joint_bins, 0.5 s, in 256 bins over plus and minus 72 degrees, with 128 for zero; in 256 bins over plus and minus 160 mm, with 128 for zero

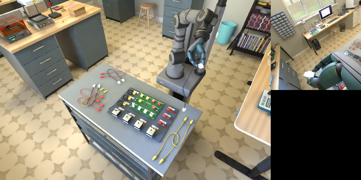R joints -51 -11 -4 82 148 -64 -55, 416 257 1313, 50 72 -48, 66 -68 -32, 6, tips 12 27 104, 14 52 104, 6 37 53. Torso joints 511. Base. Camera 1006 405 1758, -51 -45 -73, -62 78 -5

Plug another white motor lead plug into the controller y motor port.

129 124 128 132 125 125 129 0 129 128 128 128 128 129 128 128 128 128 128 128 128
